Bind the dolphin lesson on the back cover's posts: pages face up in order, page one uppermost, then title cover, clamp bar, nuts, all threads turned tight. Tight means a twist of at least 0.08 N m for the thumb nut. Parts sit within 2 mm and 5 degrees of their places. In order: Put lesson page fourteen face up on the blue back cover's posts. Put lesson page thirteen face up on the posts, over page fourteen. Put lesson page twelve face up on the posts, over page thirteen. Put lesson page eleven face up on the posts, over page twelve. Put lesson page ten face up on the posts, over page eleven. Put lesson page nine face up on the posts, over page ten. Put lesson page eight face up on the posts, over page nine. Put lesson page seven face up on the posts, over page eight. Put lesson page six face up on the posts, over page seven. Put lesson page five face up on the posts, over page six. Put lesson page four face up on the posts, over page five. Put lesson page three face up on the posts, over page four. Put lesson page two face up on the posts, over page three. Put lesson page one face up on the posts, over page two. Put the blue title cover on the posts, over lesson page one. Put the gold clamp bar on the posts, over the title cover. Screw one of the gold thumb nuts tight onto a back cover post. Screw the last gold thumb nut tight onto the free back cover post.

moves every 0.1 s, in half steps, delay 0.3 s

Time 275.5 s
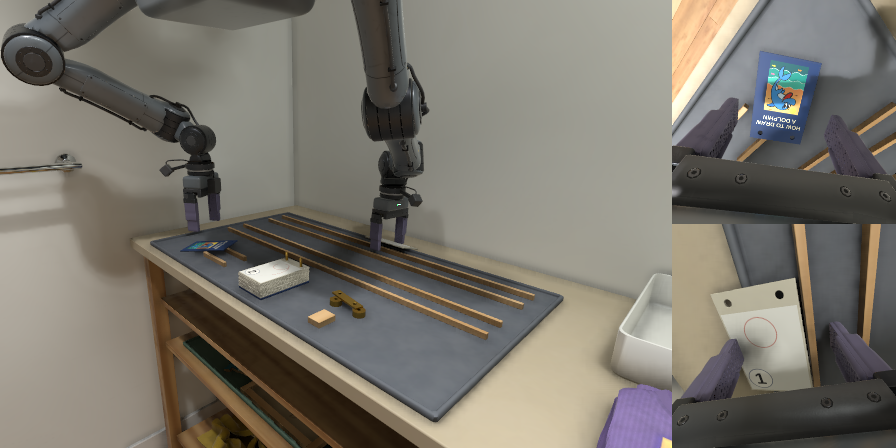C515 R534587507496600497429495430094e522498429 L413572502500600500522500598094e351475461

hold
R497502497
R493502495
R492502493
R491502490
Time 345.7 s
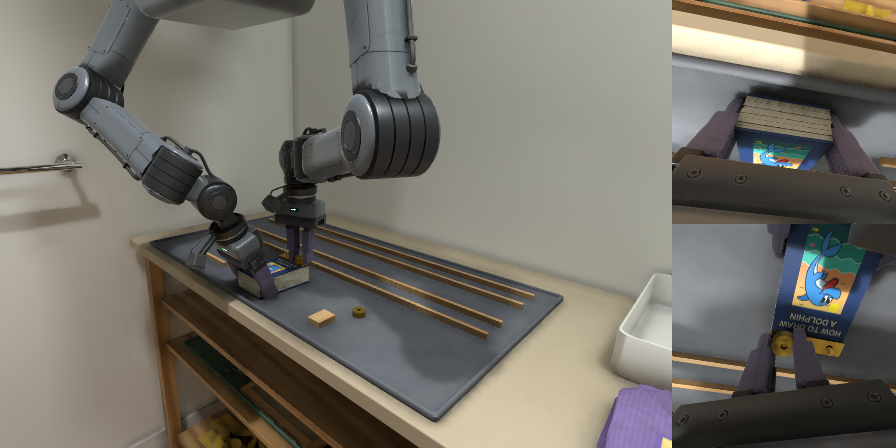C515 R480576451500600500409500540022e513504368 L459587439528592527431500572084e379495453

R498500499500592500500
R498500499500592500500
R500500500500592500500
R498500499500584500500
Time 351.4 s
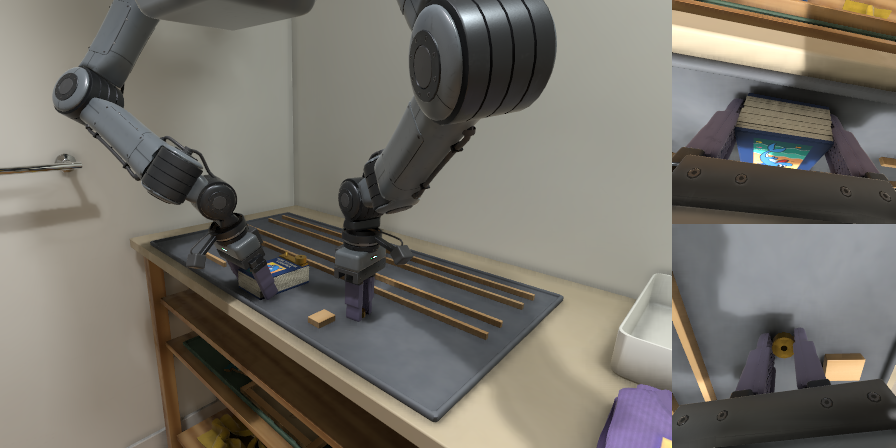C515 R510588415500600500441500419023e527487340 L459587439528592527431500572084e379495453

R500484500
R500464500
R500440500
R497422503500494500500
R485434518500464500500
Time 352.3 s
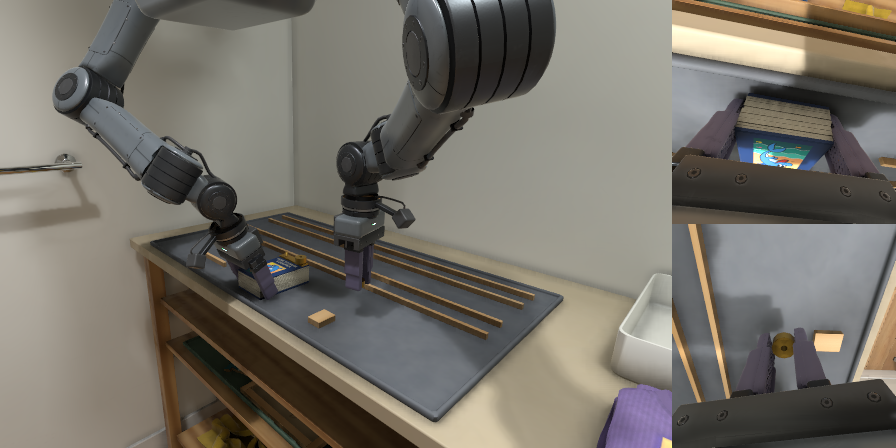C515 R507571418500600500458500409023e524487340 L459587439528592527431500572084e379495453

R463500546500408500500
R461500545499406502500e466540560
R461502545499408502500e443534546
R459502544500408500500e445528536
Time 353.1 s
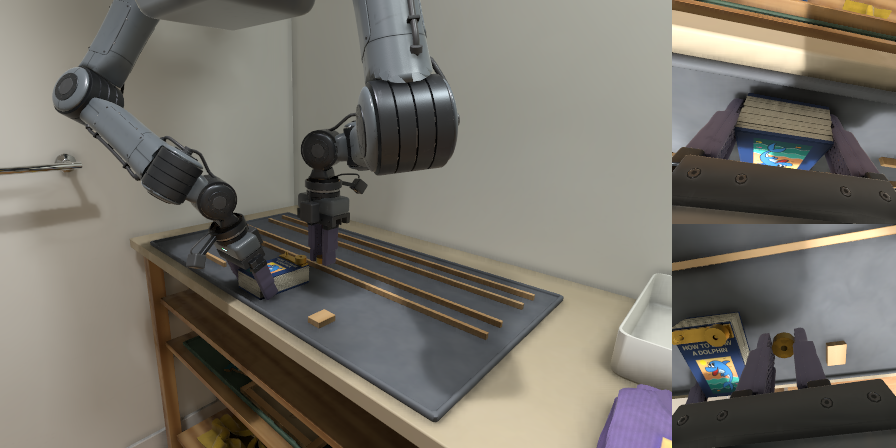C515 R489570439500600500589500454023e512503364 L459587439528592527431500572084e379495453

R463506546502408501500e491514555
R465504544502410501500e490512554
R467502541500414500500e485508550
R472502532500436500500e490504537
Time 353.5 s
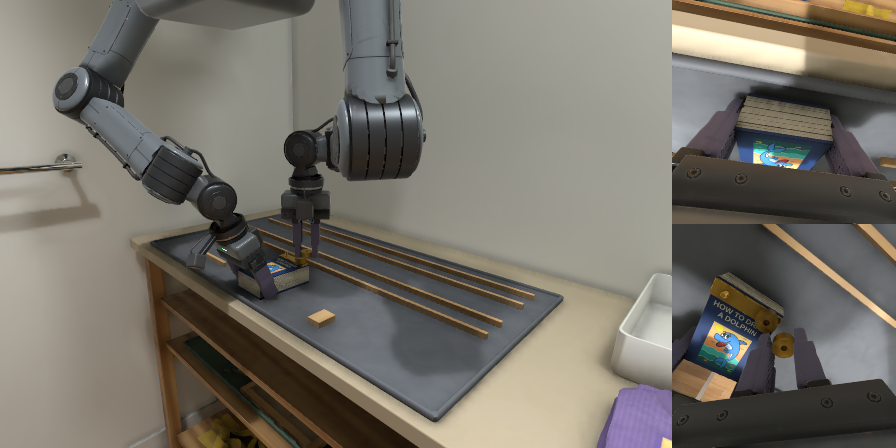C515 R481572449500600500597500524023e509507375 L459587439528592527431500572084e379495453

R481502521500460500500e494502526
R493500508500480500500
hold
R501500498499500502500
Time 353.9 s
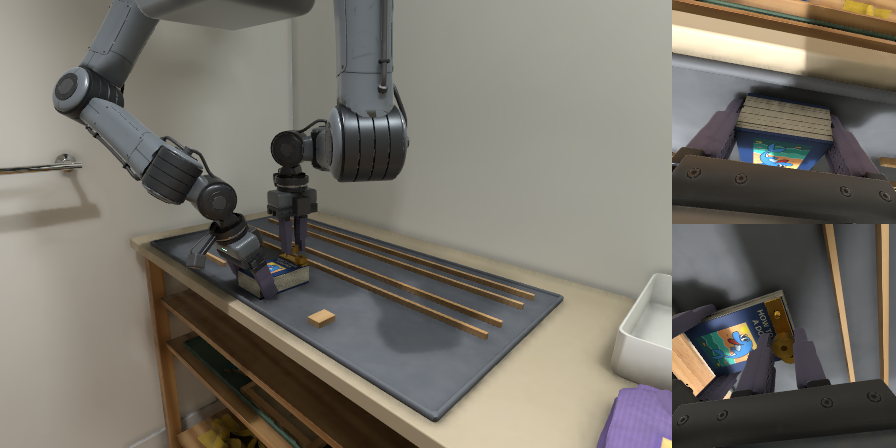C515 R475572456500600500576500565023e507508384 L459587439528592527431500572084e379495453

hold
R500500500500500500500
hold
R499500502
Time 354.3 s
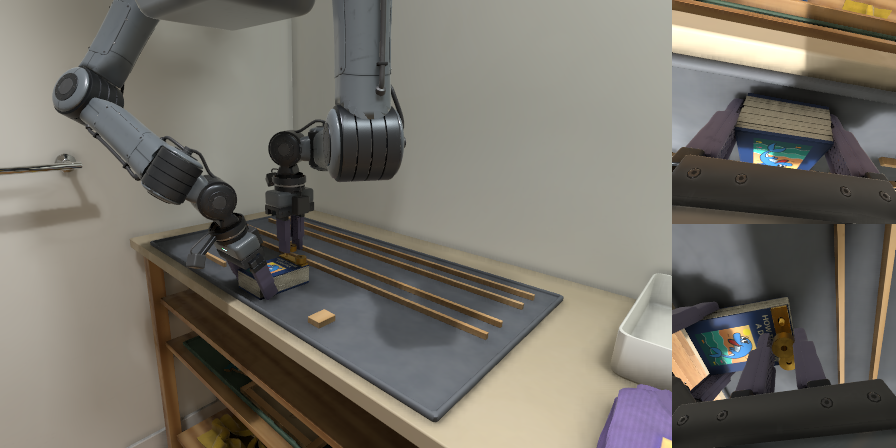C515 R475572457500600500572500570023e506508384 L459587439528592527431500572084e379495453

R493500508
R488502515
R488504515
R489504511
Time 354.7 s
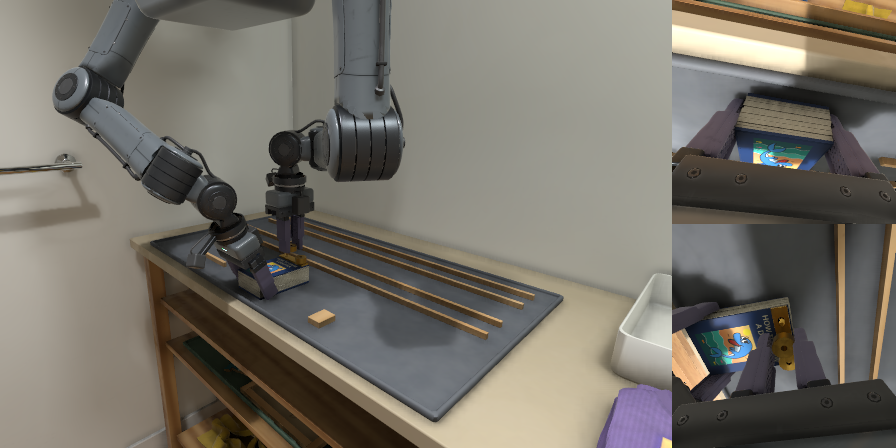C515 R474572458500600500572500570023e506508385 L459587439528592527431500572084e379495453

R493506506
R499506502
R502506501
R500508500
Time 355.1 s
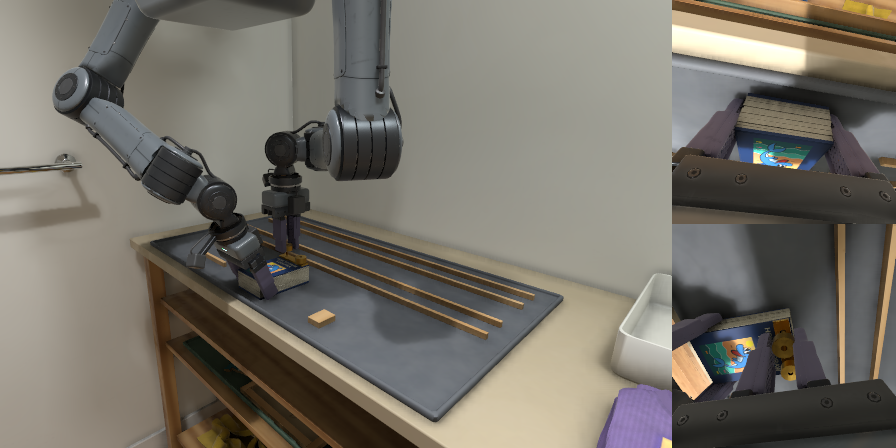C515 R471573460500600500572500570023e507509389 L459587439528592527431500572084e379495453

R498508499
R500508500500508500500
R500504500500548500500
R500500500500590500500
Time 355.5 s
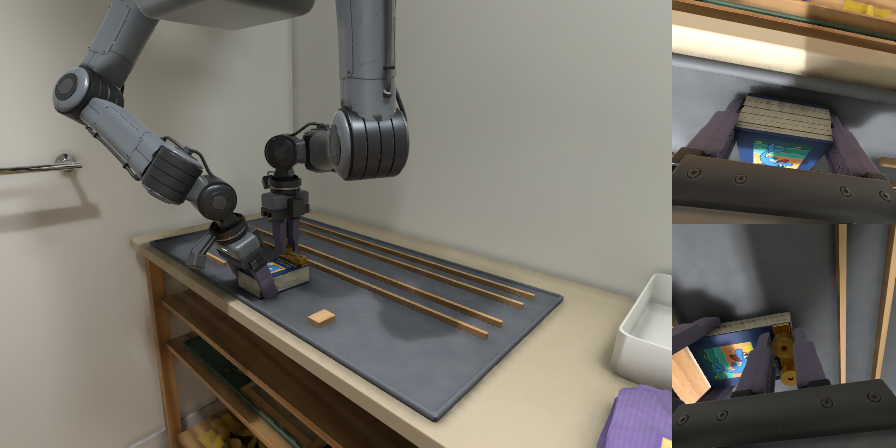C515 R471575460500600500572500570023e510508390 L459587439528592527431500572084e379495453

R500502500500608500500
R500500500500612500500
R500500500500614500500
R500502500500614500500
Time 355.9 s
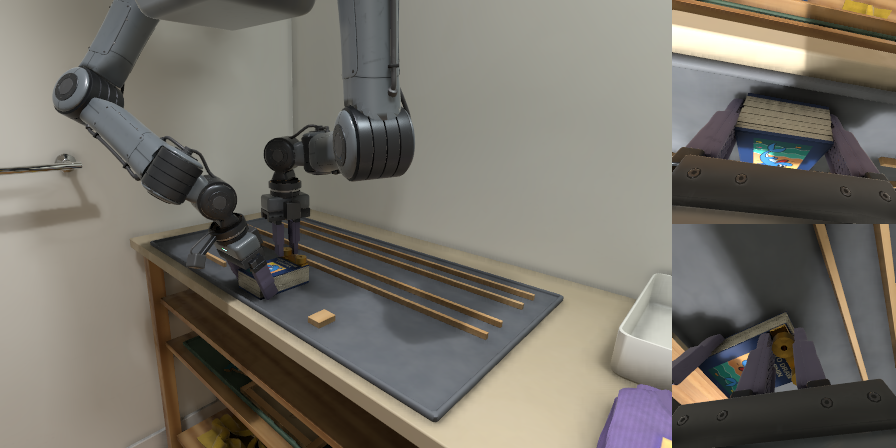C515 R472576460500600500598500519023e510508386 L459587439528592527431500572084e379495453

R498502499500612500500
R498500499500612500500
R498502499500612500500
R498502499500610500500
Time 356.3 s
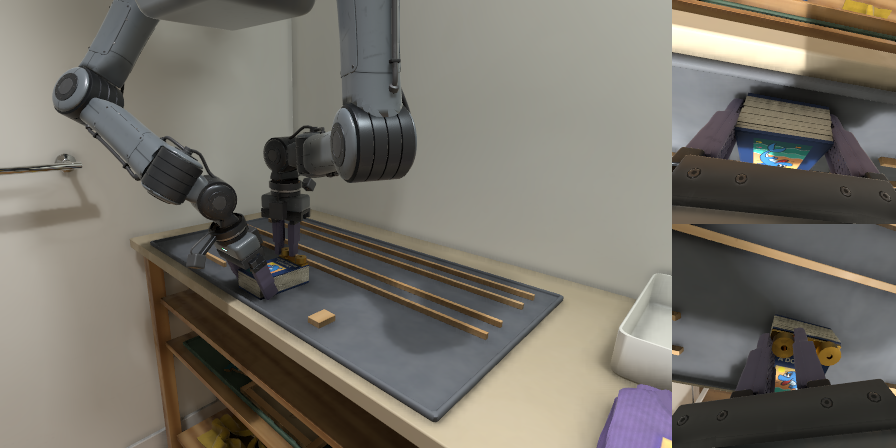C515 R472576460500600500584500446023e510508381 L459587439528592527431500572084e379495453

R498500499500610500500
R498500499500612500500
R498502499500612500500
R498502499500612500500
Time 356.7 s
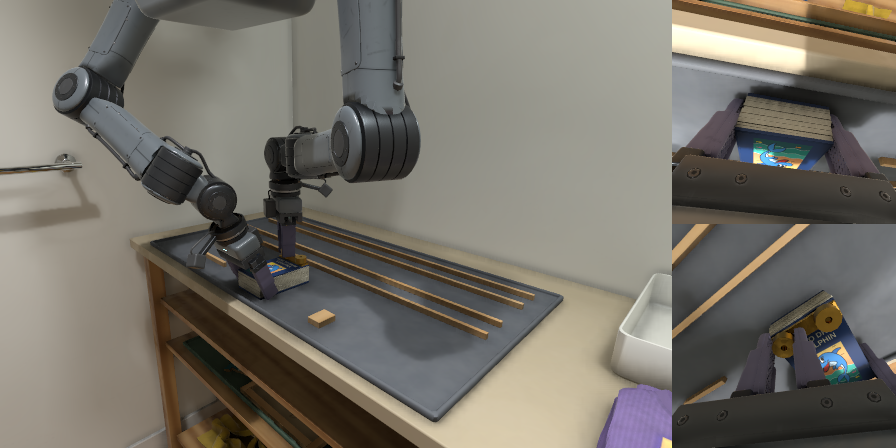C515 R472576460500600500513500401023e510507379 L459587439528592527431500572084e379495453

R497502501500612500500
R499502502500610500500
R499500502500610500500e480502512
R499500502500612500500
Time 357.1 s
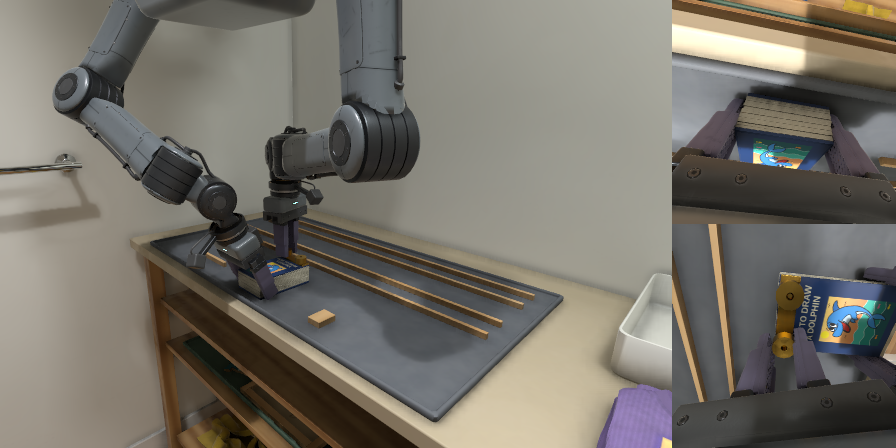C515 R472576460500600500425500434023e509508379 L459587439528592527431500572084e379495453

R499502502500612500500
R499500502500612500500
R499500502500612500500
R499502502500612500500
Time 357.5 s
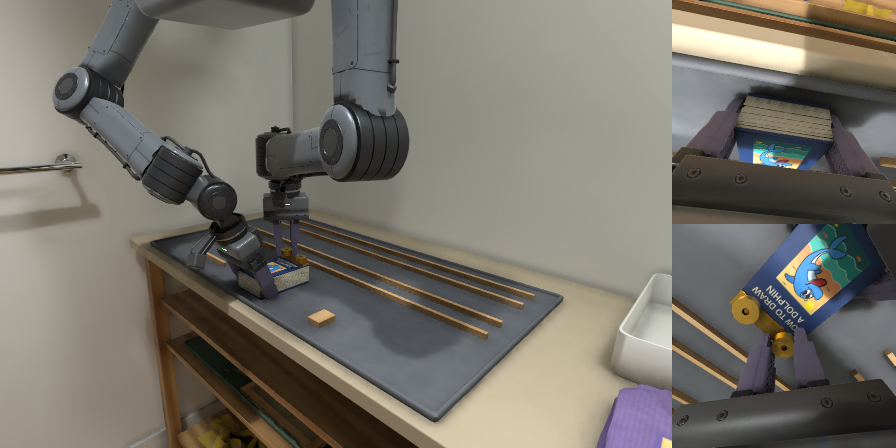C515 R472576460500600500400500504023e505508382 L459587439528592527431500572084e379495453

R500500500500612500500
R500500500500610500500e476500508
R500502500500612500500e493502502
R500500500500612500500e499500502
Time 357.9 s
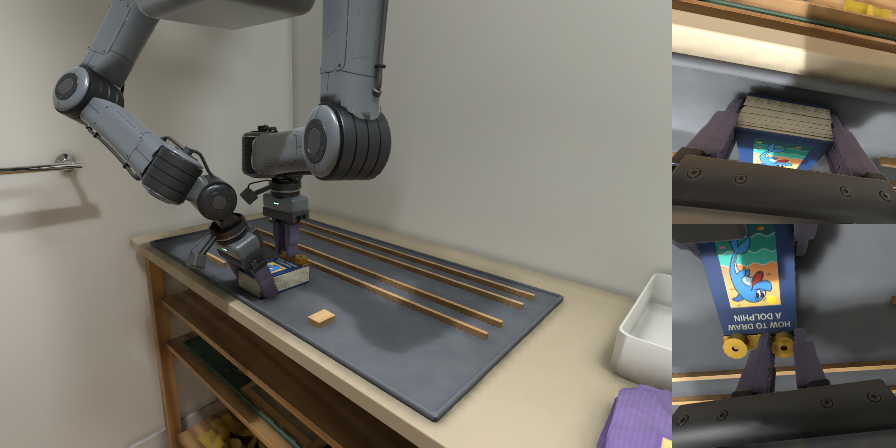C515 R472576460500600500447500585023e498508385 L459587439528592527431500572084e379495453

R500500500501610498500e500500500
R500502500500612500500e501498498
R500500500500612500500e498500499
R500500500500612500500e499500502
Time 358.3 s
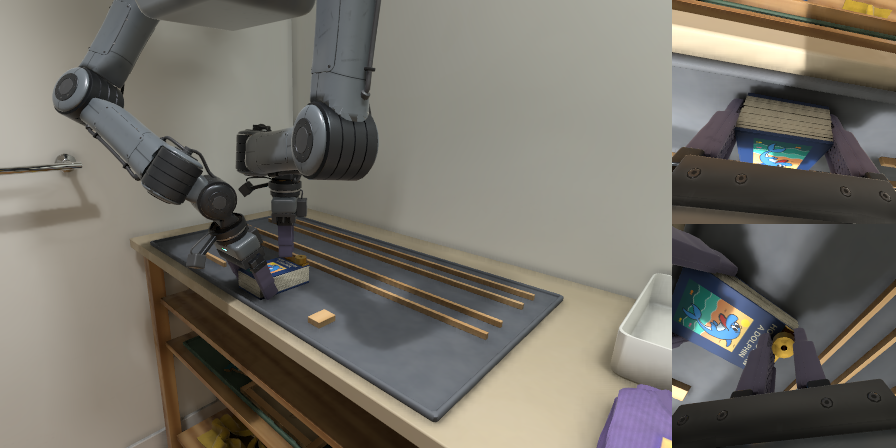C515 R472576460500600500520500598023e497508385 L459587439528592527431500572084e379495453

R500500500500612500500e503500499
R500500500500604500500e500500500
R500500500500564500500
hold
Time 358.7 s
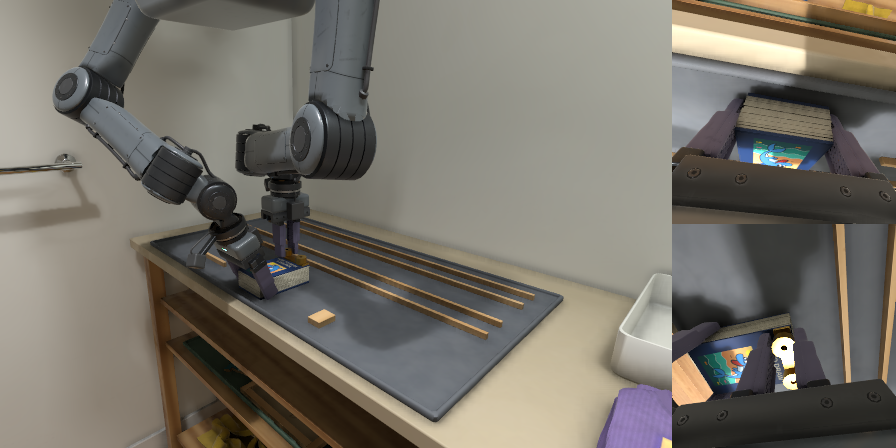C515 R472576460500600500588500548023e497508385 L459587439528592527431500572084e379495453

R498500499500504500500
hold
hold
R500502500500498500510
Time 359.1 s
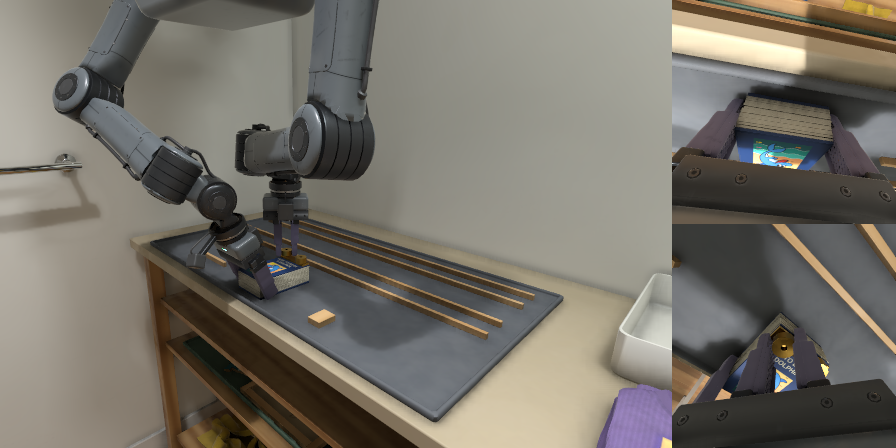C515 R472576460500600500599500511023e496508385 L459587439528592527431500572084e379495453

hold
hold
hold
hold
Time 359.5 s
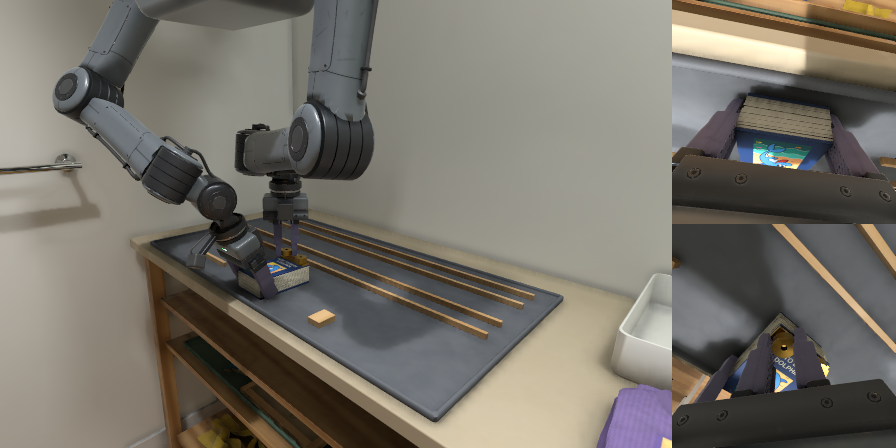C515 R472576460500600500599500511023e496508385 L459587439528592527431500572084e379495453

hold
R500498500500494500500
R500498500500454500500
R500500500500412500500
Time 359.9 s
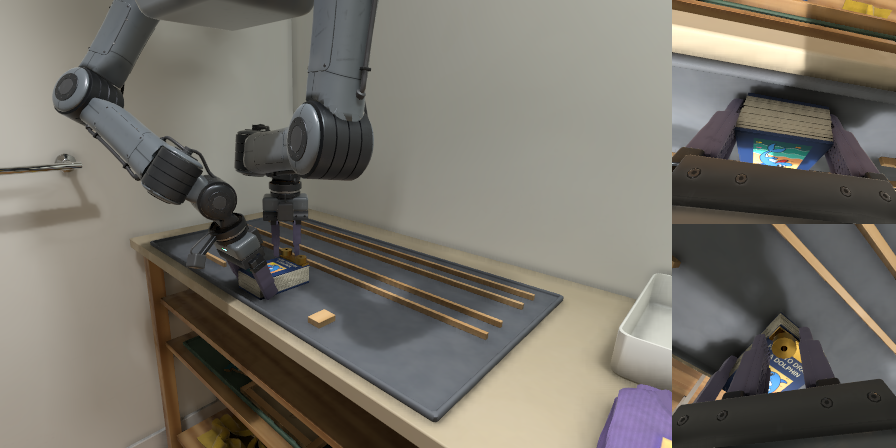C515 R472576460500600500599500511033e496508385 L459587439528592527431500572084e379495453

R501500498500396500500
R500500500500392500500
R500500500500392500500
R498500499499394502500
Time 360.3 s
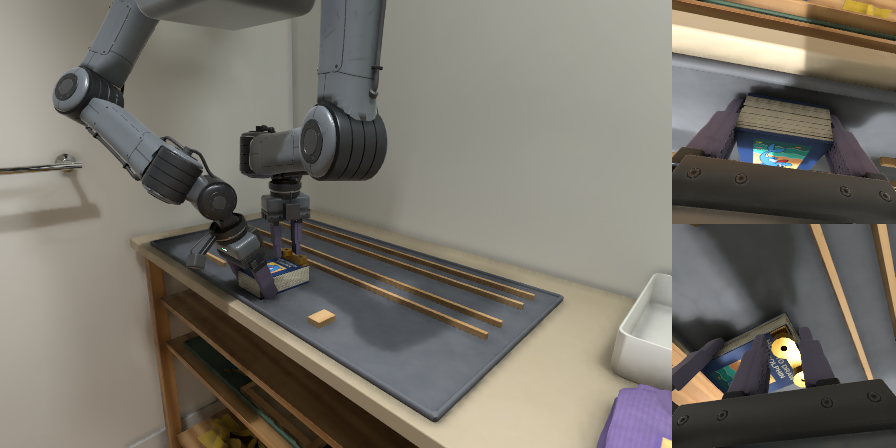C515 R472576460500600500571500570033e502508384 L459587439528592527431500572084e379495453

R498500499499394502500
R500500500500392500500
R500500500500392500500
R500500500499394502500
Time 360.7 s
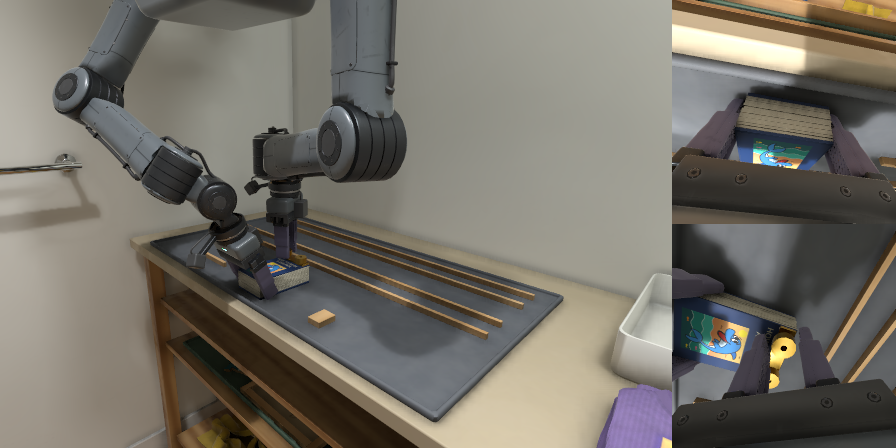C515 R471576460500600500506500600033e507508381 L459587439528592527431500572084e379495453

R500500500499394502500
R500500500500392500500
R500500500500392500500
R500500500499394502500
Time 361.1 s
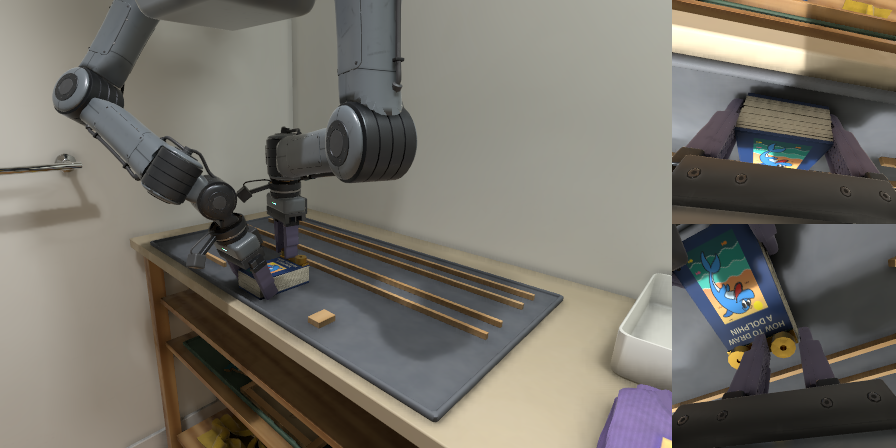C515 R472576460500600500430500571033e509508379 L459587439528592527431500572084e379495453

R498500499499394502500
R498500499500392500500
R499500502500392500500
R499498502499394502500
